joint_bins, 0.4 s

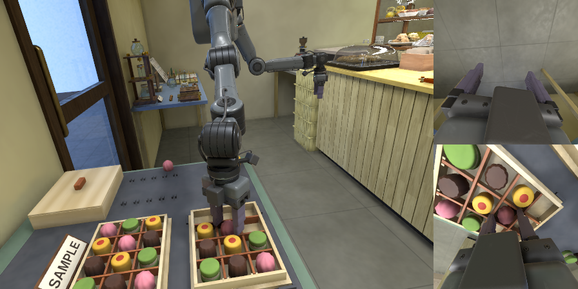R joints 10 47 81 29 13 -77 24, 107 -858 970, 0 0 -100, -86 50 0, 48. L joints 19 2 4 78 1 -97 -5, 542 286 990, 0 0 -100, 0 -100 0, 94. Torso joints 650. Base. Camera 179 -1330 1369, -16 91 -39, 99 14 -8

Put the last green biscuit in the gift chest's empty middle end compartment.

115 89 124 210 144 84 114 131 128 128 128 128 128 128 128 255 128 128 128 128
